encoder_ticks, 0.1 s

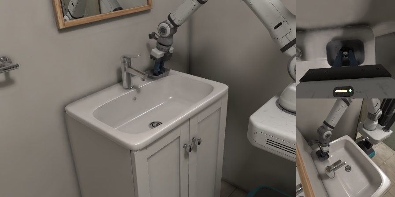R joints -6 38 94 -4 30 9, 701 60 170, 31 0 -95, 0 -100 0, 19. Torso joints 445. Camera -189 1015 660, 64 -63 -44, -72 -69 -5
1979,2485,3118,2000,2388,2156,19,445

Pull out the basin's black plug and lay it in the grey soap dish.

1979,2488,3119,2000,2384,2156,35,445
